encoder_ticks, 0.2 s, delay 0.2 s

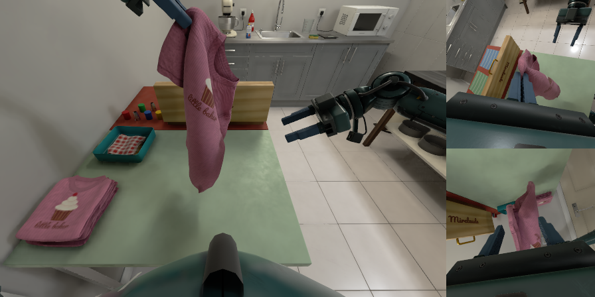R joints 78 64 -75 99 -47 60 -58, 480 -173 1075, 10 84 -54, -99 14 4, 69. L joints 116 40 -75 97 99 -72 -25, 505 72 1308, 53 -52 -67, -83 -17 -53, 3. Torso joints 414. Base. Head 0 43. Camera 112 0 1347, 73 0 -68, 0 -100 0
2933,2774,1198,3173,1515,2730,1389,69,3362,2504,1198,3155,3177,1227,1764,3,414,0,0,2048,2047,2538

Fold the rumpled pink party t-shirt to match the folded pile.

2898,2698,1255,3085,1617,2772,1260,69,3363,2504,1198,3156,3177,1227,1764,3,414,0,0,2048,2047,2538
